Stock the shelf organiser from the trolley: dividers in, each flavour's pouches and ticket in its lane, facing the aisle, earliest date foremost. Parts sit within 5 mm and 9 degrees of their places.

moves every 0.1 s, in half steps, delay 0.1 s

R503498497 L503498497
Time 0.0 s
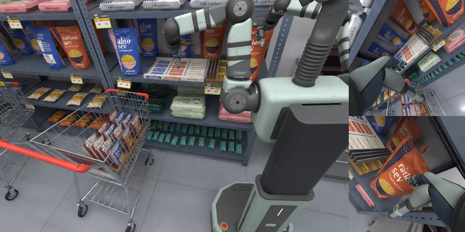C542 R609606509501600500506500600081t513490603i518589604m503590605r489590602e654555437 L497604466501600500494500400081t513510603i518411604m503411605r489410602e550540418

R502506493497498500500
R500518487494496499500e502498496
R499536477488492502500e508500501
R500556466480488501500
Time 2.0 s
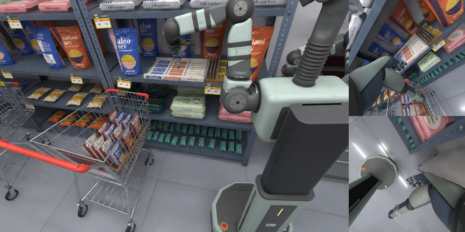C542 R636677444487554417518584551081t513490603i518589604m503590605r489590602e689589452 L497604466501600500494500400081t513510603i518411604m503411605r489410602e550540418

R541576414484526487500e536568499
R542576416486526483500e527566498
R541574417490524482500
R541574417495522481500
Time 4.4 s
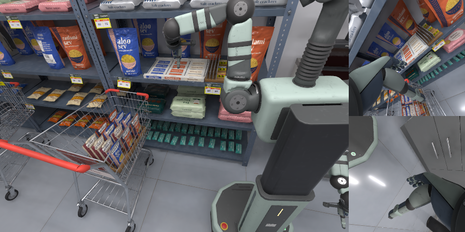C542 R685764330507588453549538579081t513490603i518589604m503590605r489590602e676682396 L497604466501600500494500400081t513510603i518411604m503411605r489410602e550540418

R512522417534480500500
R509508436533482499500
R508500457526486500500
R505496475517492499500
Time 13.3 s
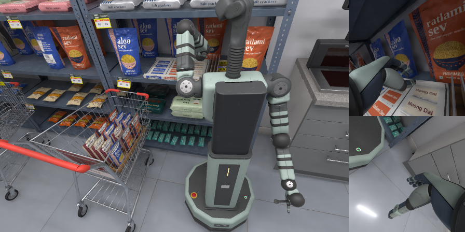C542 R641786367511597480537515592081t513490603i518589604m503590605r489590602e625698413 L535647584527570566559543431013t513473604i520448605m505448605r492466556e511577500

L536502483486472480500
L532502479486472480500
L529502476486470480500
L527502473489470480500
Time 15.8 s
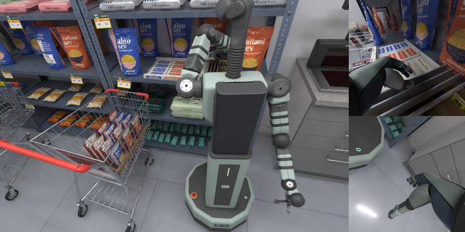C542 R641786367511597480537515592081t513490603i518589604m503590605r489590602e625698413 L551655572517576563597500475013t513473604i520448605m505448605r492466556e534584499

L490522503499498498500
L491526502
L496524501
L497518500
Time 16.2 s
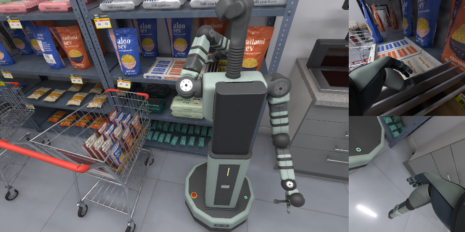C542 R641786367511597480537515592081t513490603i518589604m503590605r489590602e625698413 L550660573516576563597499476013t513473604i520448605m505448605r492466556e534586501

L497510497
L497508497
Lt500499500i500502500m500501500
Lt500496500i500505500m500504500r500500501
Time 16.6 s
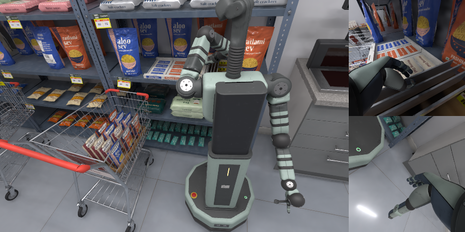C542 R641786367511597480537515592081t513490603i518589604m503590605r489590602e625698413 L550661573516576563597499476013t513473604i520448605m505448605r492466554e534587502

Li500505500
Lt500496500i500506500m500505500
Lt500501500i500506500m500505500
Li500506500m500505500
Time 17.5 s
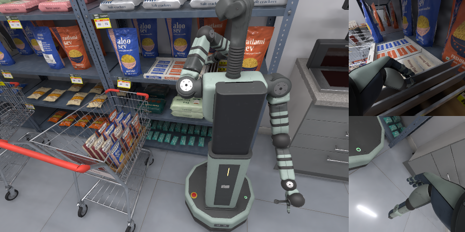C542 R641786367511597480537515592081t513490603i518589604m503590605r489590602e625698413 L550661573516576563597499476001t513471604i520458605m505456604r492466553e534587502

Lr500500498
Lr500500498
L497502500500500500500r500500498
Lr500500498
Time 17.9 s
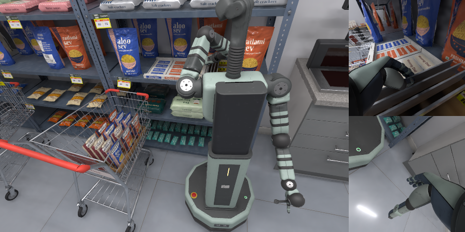C542 R641786367511597480537515592081t513490603i518589604m503590605r489590602e625698413 L550662573517576563597499475000t513470604i519458605m506457603r492465550e534587502

Li499505498r500499498
hold
L499496498
L499486498t500490497r500499498
L497468500t500492497
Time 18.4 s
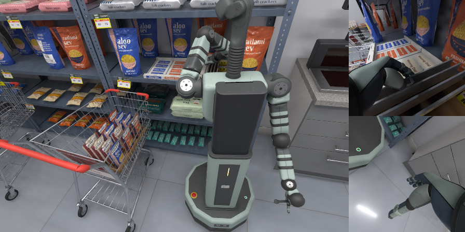C542 R641786367511597480537515592081t513490603i518589604m503590605r489590602e625698413 L550661573517576562597499475000t513469604i520457605m506456604r492464548e534586501

L496448498t500494499i499504499m499502500
L493428498
L486416499t501492498m499503499
L463424497501500502500t501491497i499505498m500504498e472454463
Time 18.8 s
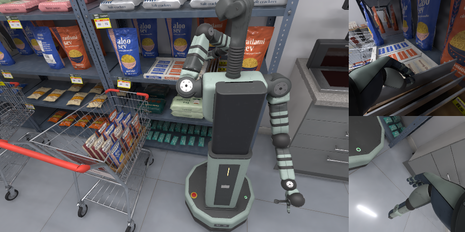C542 R641786367511597480537515592081t513490603i518589604m503590605r489590602e625698413 L549649573517576563597499475001t512470604i520457605m505456605r492464547e531579497

L437444495t501490496m500505497e461454465
L411466496501500502500
L394482497503500503500
L387490495501500504500
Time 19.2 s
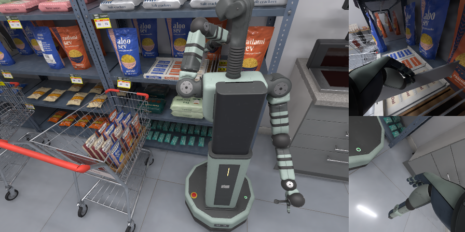C542 R641786367511597480537515592081t513490603i518589604m503590605r489590602e625698413 L535639572516576563597500475000t512469604i520458605m505456604r492464547e519571491

L387490495501500504500
L388488494503500503500
L388488494503500503500e406492487
L387490495501500504500e405498485
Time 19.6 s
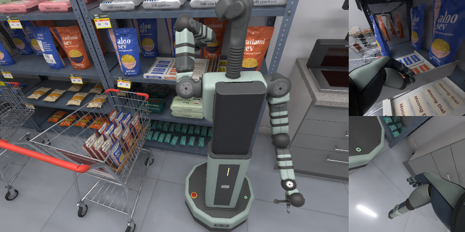C542 R641786367511597480537515592081t513490603i518589604m503590605r489590602e625698413 L511637571514575564597503475000t512469604i520458605m505456604r492464547e500568488

L386492501501500504500
L392494514
L399496529
L403500546
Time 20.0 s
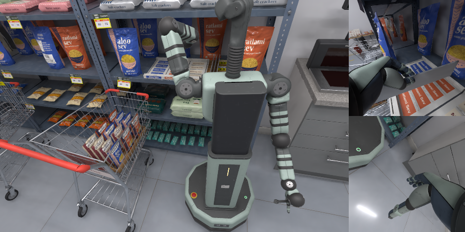C542 R641786367511597480537515592081t513490603i518589604m503590605r489590602e624698413 L488636572513575564597505475000t512469604i520458605m505456604r492464547e483570485

L408504558
L410508561
L410506561
L410506561
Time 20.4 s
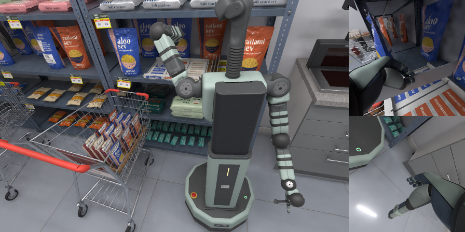C542 R641786367511597480537515592081t513490603i518589604m503590605r489590602e624698413 L467638585513576564597505475000t512469604i520458605m505456604r492464547e474576489

L413506561
L413506561
L416508559
L433520548503500500500t502490497m499505497
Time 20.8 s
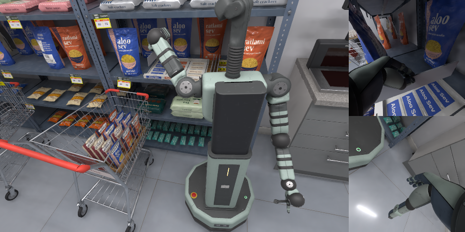C542 R641786367511597480537515592081t513490603i518589604m503590605r489590602e624698413 L448640598512576564597506475000t512469604i520458605m505456604r492464547e470586497

L453532534
L474544519
L492550506503500500500
L501542502504500499500
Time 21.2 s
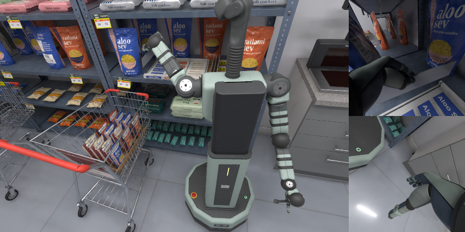C542 R641786367511597480537515592081t513490603i518589604m503590605r489590602e624698413 L438648605512575565597506475000t513469604i520458605m504457604r492464547e469594502

L504526499
L503512497
hold
hold
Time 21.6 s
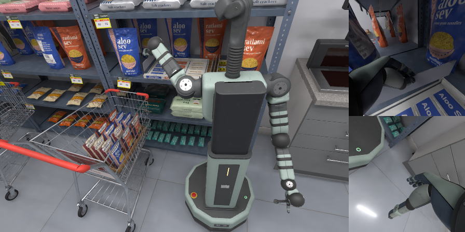C542 R641786367511597480537515592081t513490603i518589604m503590605r489590602e624698413 L438654605513574566597506475000t513469604i520458605m504457604r492464547e468595503

hold
hold
hold
L505494496
hold
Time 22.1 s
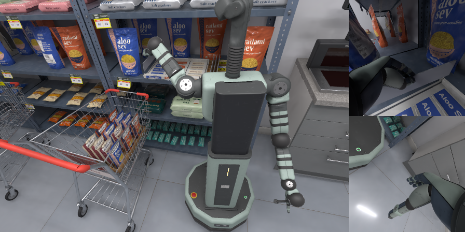C542 R641786367511597480537515592081t513490603i518589604m503590605r489590602e624698413 L438654605512574566597506475000t513469604i520458605m504457604r492464547e468595503

L505496496
hold
hold
L500498497
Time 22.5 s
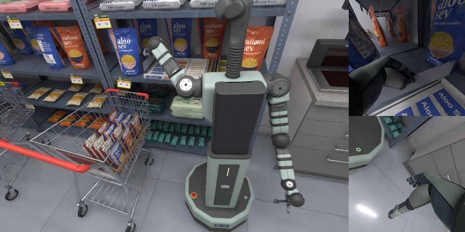C542 R641786367511597480537515592081t513490603i518589604m503590605r489590602e624698413 L439654605512574566597506475000t513469604i520458605m504457604r492464547e468595503

L500498497499498498500
L499500493499496496500
L499502493499496496500
L499502493499496496500
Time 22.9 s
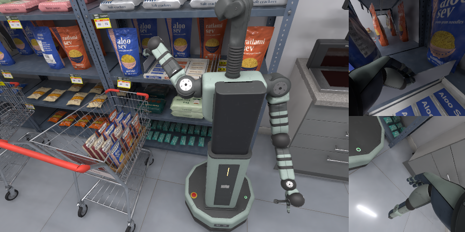C542 R641786367511597480537515592081t513490603i518589604m503590605r489590602e624698413 L439654604513574566597504477000t513469604i520458605m504457604r492464547e468595503

L499502493499496496500
L499502493499496496500
L499502493499496496500
L499500493
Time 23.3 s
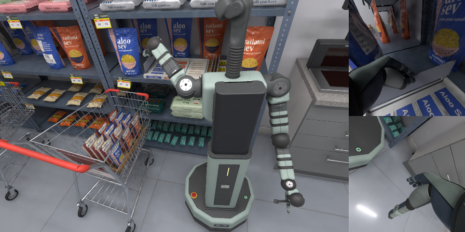C542 R641786367511597480537515592081t513490603i518589604m503590605r489590602e624698413 L438655603513575565598500480000t513469604i520458605m504457604r492464547e468595503

L499498496499498498500
hold
hold
L502498496
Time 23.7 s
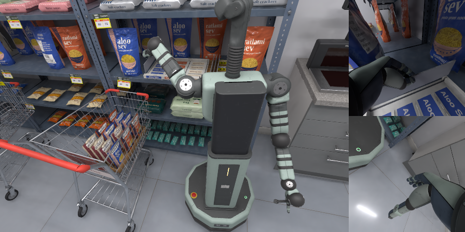C542 R641786367511597480537515592081t513490603i518589604m503590605r489590602e624698413 L438655603513575565598499481000t513469604i520458605m504457604r492464547e468595503

hold
hold
L500498497
L500502497t501490497m500505497
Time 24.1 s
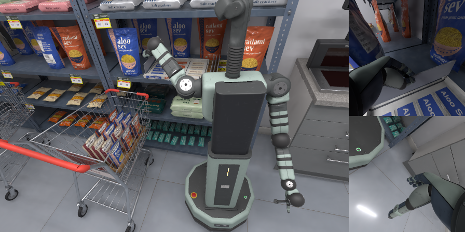C542 R641786367511597480537515592081t513490603i518589604m503590605r489590602e624698413 L438656602513575565598499481000t513469604i520458605m504457604r492464547e468595503

L502506496
L502508496503500500500
L501506494
L500506490500500500500
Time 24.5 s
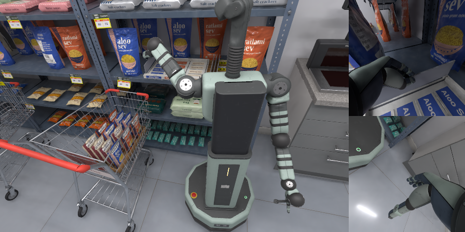C542 R641786367511597480537515592081t513490603i518589604m503590605r489590602e624698413 L438658602513574566598500481000t513469604i520458605m504457603r492464547e467596502

L501506492497500500500
L502510496496500501500
L500518500496500501500
L501526502496500501500
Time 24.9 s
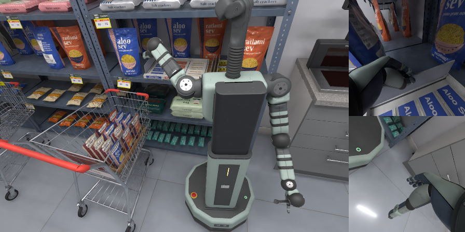C542 R641786367511597480537515592081t513490603i518589604m503590605r489590602e624698413 L438658601513575565598500481000t513470604i520458605m504457603r492464546e467596503

L503534503
L501540504494500499500
L498540504t501489496m501502500
hold
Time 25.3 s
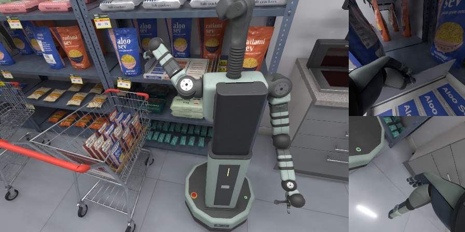C542 R641787367511597480537515592081t513490603i518589604m503590605r489590602e624698413 L439659601512576563598501480000t513471605i520459605m504458603r492464545e469597504

hold
Lt500487496
hold
L495510507i499504498
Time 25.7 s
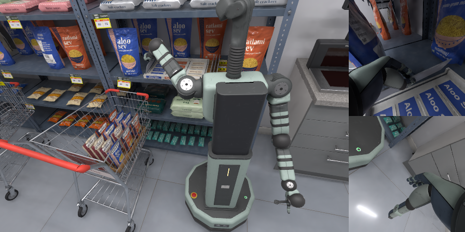C542 R641786367511597480537515592081t513490603i518589604m503590605r489590602e624698413 L438663602512577562598500481001t513471604i520459605m506457604r492464546e469598505

L500494497500500497500t501488496m499504498
L500486497501502494500
L500478500501502492500
L500472500500502490500
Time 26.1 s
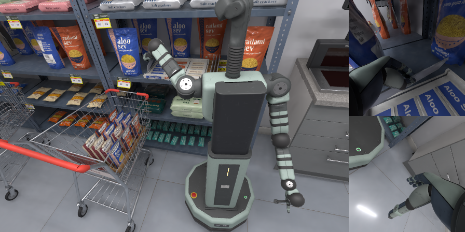C542 R641786367511597480537515592081t513490603i518589604m503590605r489590602e624698413 L438661602516577562598496480000t513471604i520459604m505457604r492464547e468598504

L500468497498502491500
L500468497498502491500
L500474497498502491500
L500480500498502494500
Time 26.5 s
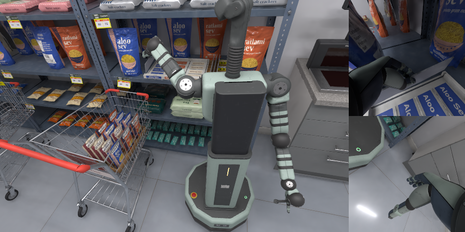C542 R641786367511597480537515592081t513490603i518589604m503590605r489590602e624698413 L438656602522577560597489479000t513471604i520459604m505457604r492464547e467596502

L502486499499500496500
L502492499
hold
hold
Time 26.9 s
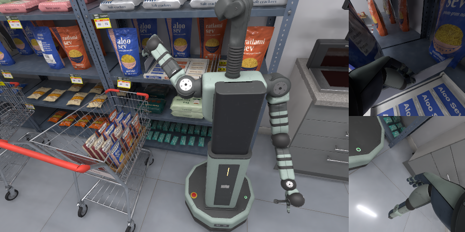C542 R641786367511597480537515592081t513490603i518589604m503590605r489590602e624698413 L438654602524576560597487479000t513471604i520459604m505457604r492464547e467596502

L500498497500502500500
L500500497
L500500497502502499500
L502502499502504496500
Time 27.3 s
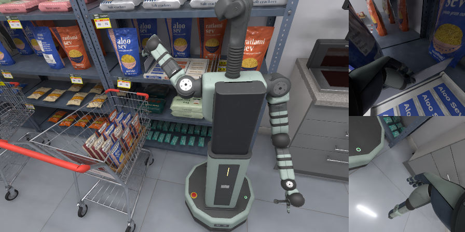C542 R641786367511597480537515592081t513490603i518589604m503590605r489590602e624698413 L438655602525576560596486477000t513471604i520459604m505457604r492464547e467596502

L500504500502504496500
L499504498502504496500t502489497i498505498
L499504498502504496500
L500502500502504496500
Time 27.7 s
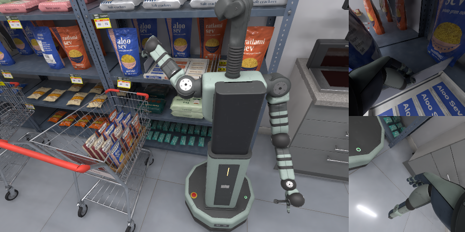C542 R641786367511597480537515592081t513490603i518589604m503590605r489590602e624698413 L438656603529575560595483474000t513470604i520459605m505457604r492464547e465597501

L502502499502504496500
hold
hold
L502498499
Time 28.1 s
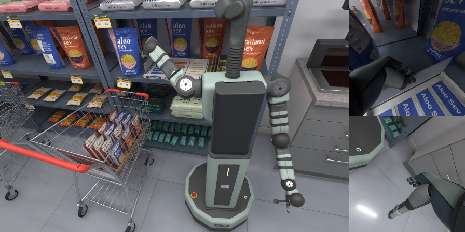C542 R641786367511597480537515592081t513490603i518589604m503590605r489590602e624698413 L438657603532574560594482473000t513470605i520459605m505457604r492464547e464598501

hold
hold
hold
L502496496501502502500
hold
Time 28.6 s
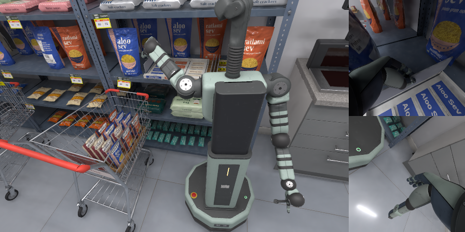C542 R641786367511597480537515592081t513490603i518589604m503590605r489590602e624698413 L438657603532574560594482472000t513470605i520459605m505457604r492464547e464598501

L500496497503500503500
L502498499
hold
hold
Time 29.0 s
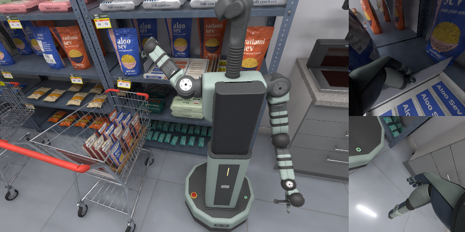C542 R641786367511597480537515592081t513490603i518589604m503590605r489590602e624698413 L438657603531573561595484472000t513470605i520459605m505457604r492464547e463598501

hold
L503500497500502500500
L503502497
L502506496i498507498m500504498
L501508494
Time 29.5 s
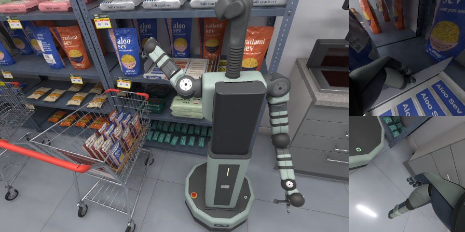C542 R641786367511597480537515592081t513490603i518589604m503590605r489590602e624698413 L438658603531573560594484471000t514470605i520459605m505457604r492464547e463598501

L499508493
L498506491
L499506493498500501500
L502508496
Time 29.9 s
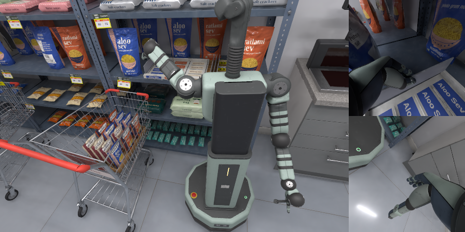C542 R641786367511597480537515592081t513490603i518589604m503590605r489590602e624698413 L438660602531574560594484471000t514471605i520459605m505458604r492464547e462599500

L502512499497500503500
L503516500496500501500
L503518500
L503520500
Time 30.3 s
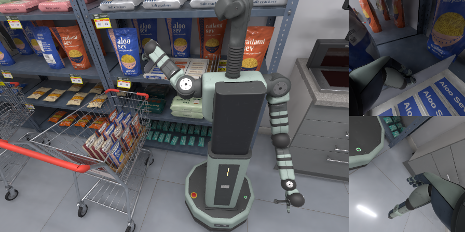C542 R641786367511597480537515592081t513490603i518589604m503590605r489590602e624698413 L438662602530575559594484471000t514471605i520460605m505458603r492464547e463600502

L501520502
hold
hold
L501512502496500501500i498505497m500501499
L501508502
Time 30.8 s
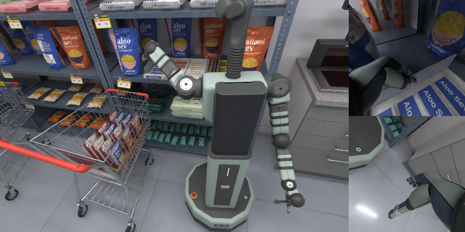C542 R641786367511597480537515592081t513490603i518589604m503590605r489590602e624698413 L438663602530575558594484471000t515471605i520460605m505458603r492464546e463601502

L500500503496500501500
L501488502496498501500
L501478502495498504500
L503470500495498504500
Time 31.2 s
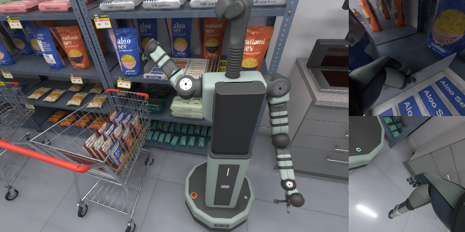C542 R641786367511597480537515592081t513490603i518589604m503590605r489590602e624698413 L438661603529578556595484473000t514471605i519459605m505457603r492464547e465599503

L503470497
L502472499497498503500
L499480498
L502488499498500501500
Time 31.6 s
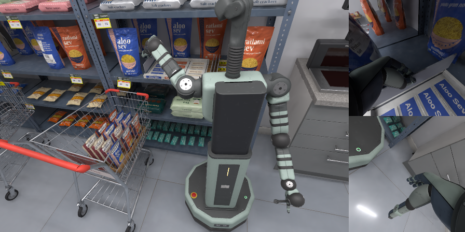C542 R641786367511597480537515592081t513490603i518589604m503590605r489590602e624698413 L438656603527580554595485474000t514470605i519459605m505457603r492464547e468598504

hold
L500494497
hold
hold
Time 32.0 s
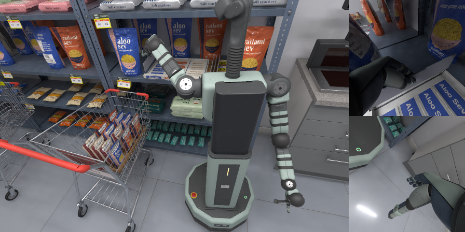C542 R641786367511597480537515592081t513490603i518589604m503590605r489590602e624698413 L437655603527580554595485474000t514470605i519459605m505457603r492464547e468598504

hold
L503500497501500502500t500489496
L502500499503500503500
L502500499504500505500
L502502499502500506500
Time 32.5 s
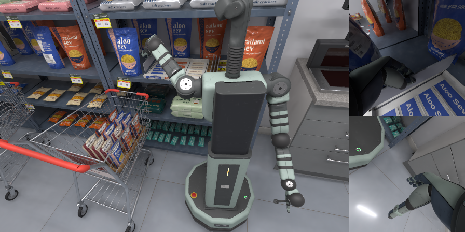C542 R641786367511597480537515592081t513490603i518589604m503590605r489590602e624698413 L437656603526579555596487474000t514470605i519459605m505457603r492464547e468597504

L502502499504500507500
hold
L502500499504500505500
L500500497504500505500
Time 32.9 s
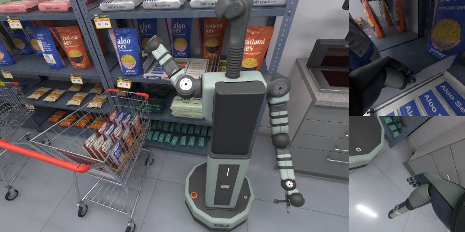C542 R641786367511597480537515592081t513490603i518589604m503590605r489590602e624698413 L437657603523579556596491474000t514470604i519459605m505457603r492464547e468597504

L502500496
hold
hold
hold
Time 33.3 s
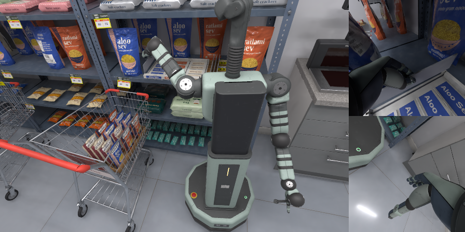C542 R641786367511597480537515592081t513490603i518589604m503590605r489590602e624698413 L437657603521579557596493474000t514470604i519459605m505457603r492464547e468597504

L502498499501500502500
hold
L503498497501498502500
L502498496501498502500
hold
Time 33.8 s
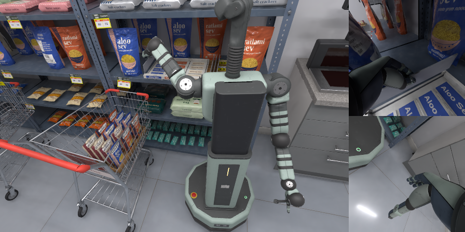C542 R641786367511597480537515592081t513490603i518589604m503590605r489590602e624698413 L438657603520579558596495474000t514470604i519459605m505457603r492464547e468597504

L500498497501500502500
hold
hold
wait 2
L500498497500498500500
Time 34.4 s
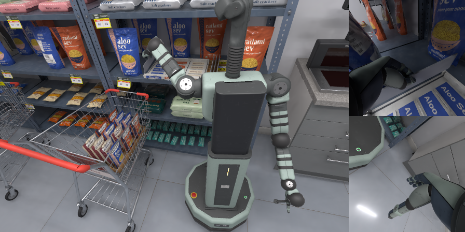C542 R641786367511597480537515592081t513490603i518589604m503590605r489590602e624698413 L438658603519579559597495474000t514470604i519459605m505457603r492464547e468597504

L500498497498498501500t499490497i498507497m500502500
L502498496498498504500
hold
L500498497498498501500
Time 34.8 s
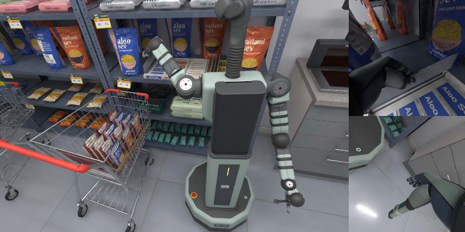C542 R641786367511597480537515592081t513490603i518589604m503590605r489590602e624698413 L438658603517580558597497476000t513470605i519458605m506457604r492464547e469597504

hold
hold
Lt501490497m499503498
hold
